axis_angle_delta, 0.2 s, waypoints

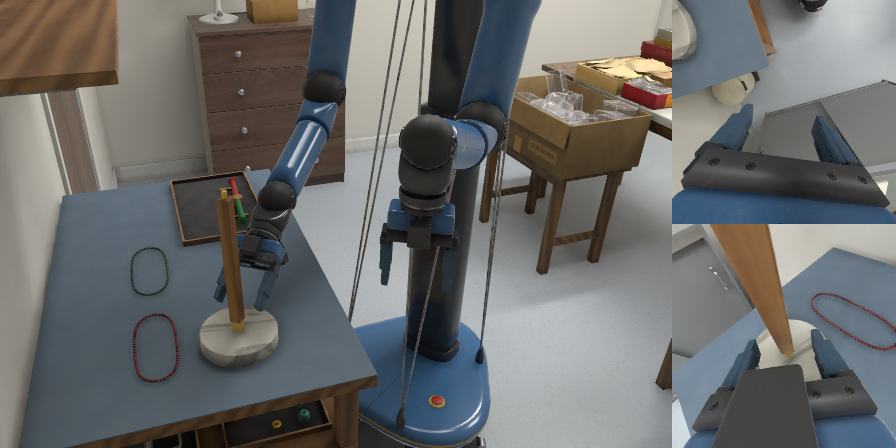R 655 -6 90, 79 29 -54, 34 -94 0, 74. L 577 326 243, 3 1 -100, -48 88 -1, 83. Base. Camera 1244 710 777, -67 -55 -50, -63 78 0

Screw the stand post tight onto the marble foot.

right position: 0.5 0.2 -3.2; rotation: -0.31 0.95 0.00 2.7; gripper: 9.4
left position: 2.8 -9.1 2.6; rotation: -0.03 -0.03 1.00 24.9; gripper: 4.9
base: 0.0 0.0 0.0
